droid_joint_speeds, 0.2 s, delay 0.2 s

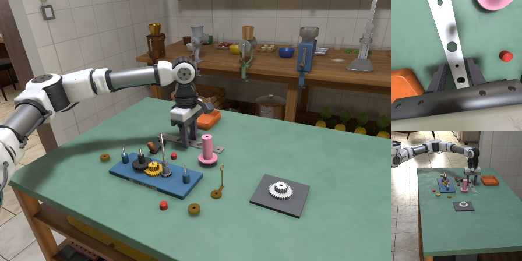R joints -25 97 86 91 84 93 33, 755 -192 12, 1 0 -100, -99 17 -1, 41. Torso joints 567. Base. Camera 51 -495 458, 82 33 -47, 34 -94 -6

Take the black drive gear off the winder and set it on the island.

[-0.13, 0.18, -0.20, 0.19, -0.21, 0.16, -0.10, 0.62, 0.000, 0.000, 0.000, 0.00]
